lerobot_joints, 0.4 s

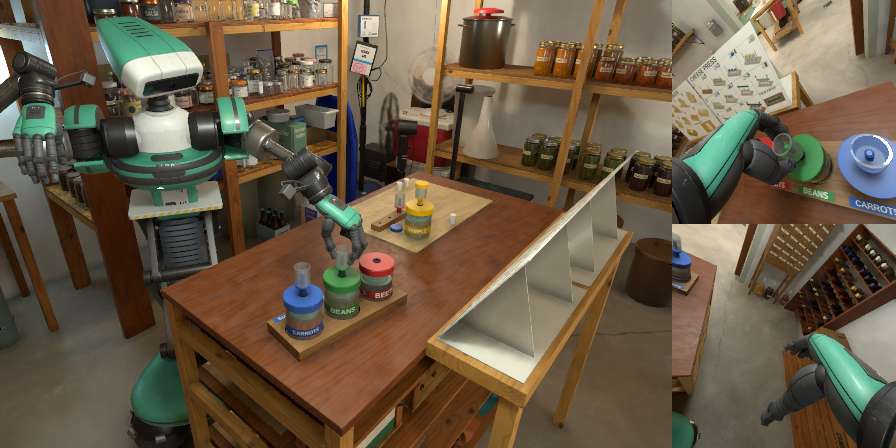R joints 98 64 -47 128 -94 108 -122, 377 -210 357, 0 0 -100, 100 0 0, 96, tips 15 -12 123, 21 106 124, 4 106 125, -13 107 122, -28 104 102. L joints 69 40 -42 79 26 -99 65, 630 360 176, 4 -1 -100, -63 -78 -2, 24, tips 15 -28 124, 26 -70 126, 6 -66 124, -10 -43 56, -22 -42 51. Torso joints 286. Base. Camera 1440 76 686, -85 28 -45, 31 95 0
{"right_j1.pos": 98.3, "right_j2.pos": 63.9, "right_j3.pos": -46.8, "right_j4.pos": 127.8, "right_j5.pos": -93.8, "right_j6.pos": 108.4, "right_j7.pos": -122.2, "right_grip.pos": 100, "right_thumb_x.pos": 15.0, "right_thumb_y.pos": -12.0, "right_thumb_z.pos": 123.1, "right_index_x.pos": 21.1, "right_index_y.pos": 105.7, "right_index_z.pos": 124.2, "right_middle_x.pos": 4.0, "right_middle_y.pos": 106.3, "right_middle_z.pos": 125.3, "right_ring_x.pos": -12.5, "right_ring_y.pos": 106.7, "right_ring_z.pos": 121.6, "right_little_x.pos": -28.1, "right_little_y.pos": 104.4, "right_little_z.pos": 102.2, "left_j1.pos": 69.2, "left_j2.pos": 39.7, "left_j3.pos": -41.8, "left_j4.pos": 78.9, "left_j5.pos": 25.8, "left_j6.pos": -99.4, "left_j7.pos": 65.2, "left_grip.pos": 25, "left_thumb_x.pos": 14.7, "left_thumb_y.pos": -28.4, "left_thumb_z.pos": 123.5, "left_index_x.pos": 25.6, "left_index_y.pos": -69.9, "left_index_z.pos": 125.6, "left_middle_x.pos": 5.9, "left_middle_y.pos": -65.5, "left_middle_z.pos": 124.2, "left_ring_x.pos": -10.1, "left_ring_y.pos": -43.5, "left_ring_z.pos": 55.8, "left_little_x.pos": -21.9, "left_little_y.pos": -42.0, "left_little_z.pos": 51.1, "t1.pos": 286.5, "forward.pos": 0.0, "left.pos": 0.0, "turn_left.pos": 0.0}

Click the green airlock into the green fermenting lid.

{"right_j1.pos": 98.2, "right_j2.pos": 64.1, "right_j3.pos": -46.8, "right_j4.pos": 127.9, "right_j5.pos": -93.7, "right_j6.pos": 108.4, "right_j7.pos": -122.2, "right_grip.pos": 100, "right_thumb_x.pos": 14.9, "right_thumb_y.pos": -12.0, "right_thumb_z.pos": 123.1, "right_index_x.pos": 21.1, "right_index_y.pos": 105.6, "right_index_z.pos": 124.2, "right_middle_x.pos": 3.9, "right_middle_y.pos": 106.3, "right_middle_z.pos": 125.3, "right_ring_x.pos": -12.6, "right_ring_y.pos": 106.7, "right_ring_z.pos": 121.6, "right_little_x.pos": -28.2, "right_little_y.pos": 104.3, "right_little_z.pos": 102.2, "left_j1.pos": 68.5, "left_j2.pos": 39.9, "left_j3.pos": -41.7, "left_j4.pos": 79.5, "left_j5.pos": 25.7, "left_j6.pos": -99.3, "left_j7.pos": 65.6, "left_grip.pos": 10, "left_thumb_x.pos": 20.6, "left_thumb_y.pos": -67.2, "left_thumb_z.pos": 104.9, "left_index_x.pos": 21.4, "left_index_y.pos": -46.9, "left_index_z.pos": 118.1, "left_middle_x.pos": 5.4, "left_middle_y.pos": -47.4, "left_middle_z.pos": 115.8, "left_ring_x.pos": -10.2, "left_ring_y.pos": -43.7, "left_ring_z.pos": 55.5, "left_little_x.pos": -21.3, "left_little_y.pos": -41.2, "left_little_z.pos": 51.4, "t1.pos": 286.6, "forward.pos": 0.1, "left.pos": 0.0, "turn_left.pos": 0.0}
